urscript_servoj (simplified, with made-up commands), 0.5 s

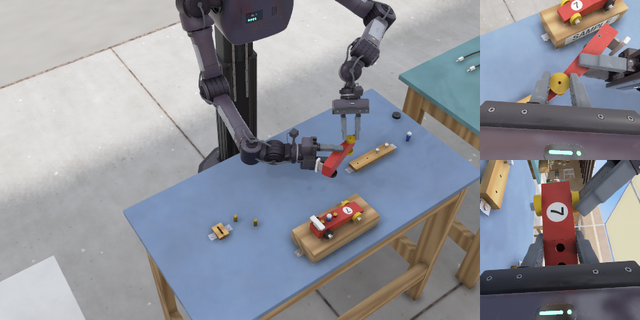R joints 22 0 1 61 -60 3 83, 628 20 129, 50 87 -1, 0 1 100, 44. L joints 54 39 -58 100 -55 -39 -86, 608 75 168, 60 -28 -75, -43 -90 0, 29. Torso joints 811. Base. Camera 1576 -770 1396, -62 29 -73, 44 90 -3
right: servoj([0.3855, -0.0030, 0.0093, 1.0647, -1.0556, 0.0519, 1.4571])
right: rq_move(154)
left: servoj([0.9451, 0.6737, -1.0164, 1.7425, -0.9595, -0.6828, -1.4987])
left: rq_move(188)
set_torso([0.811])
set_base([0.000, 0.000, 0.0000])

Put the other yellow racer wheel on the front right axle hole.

right: servoj([0.3869, -0.0041, 0.0103, 1.0631, -1.0564, 0.0555, 1.4576])
right: rq_move(177)
left: servoj([0.9433, 0.6747, -1.0172, 1.7413, -0.9559, -0.6812, -1.5016])
left: rq_move(156)
set_base([0.000, 0.000, 0.0003])
